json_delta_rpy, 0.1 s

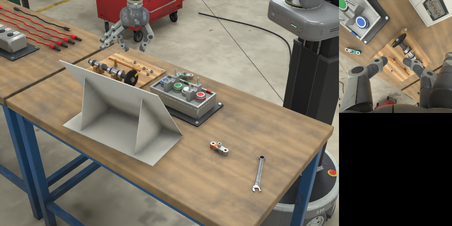R 681 -246 994, 6 -4 -100, 94 -34 7, 41, tips 0 -33 176, 30 125 157, 0 31 178, -30 125 157. Base. Camera 1258 1239 1803, -36 -73 -58, -89 45 -1

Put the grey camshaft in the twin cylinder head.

{"arm": {"position": {"x": 0.3, "y": 0.0, "z": -3.5}, "rotation": {"roll": 1.0, "pitch": -0.5, "yaw": -2.5}, "grip": 0.23, "thumb": {"thumb_x": 0.0, "thumb_y": 4.2, "thumb_z": 0.0}, "middle": {"middle_x": 0.0, "middle_y": -4.9, "middle_z": -0.1}}, "base": {"forward": -0.1, "left": 0.0, "turn_left": 0.0}}
